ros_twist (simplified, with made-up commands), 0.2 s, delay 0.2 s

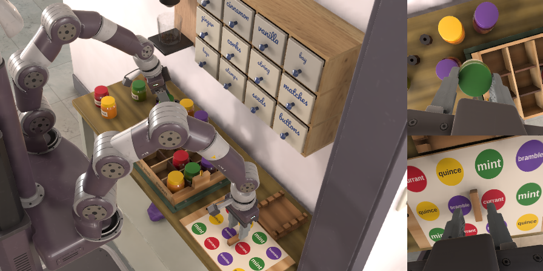R 392 -388 58, 1 0 -100, 0 -100 0, 36. L 476 115 148, 30 -14 -94, -44 -90 -1, 47. Base. Camera -298 -1073 1357, 45 56 -70, 81 -59 4

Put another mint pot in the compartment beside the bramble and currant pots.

right_twist: {linear: {x: 0.000, y: 0.000, z: 0.000}, angular: {x: 0.00, y: 0.00, z: 0.00}}
right_gripper: {position: 0.036}
left_twist: {linear: {x: -0.002, y: -0.231, z: -0.025}, angular: {x: 0.00, y: 0.00, z: -0.38}}
left_gripper: {position: 0.037}
cmd_vel: {linear: {x: 0.000, y: 0.000}, angular: {z: 0.00}}
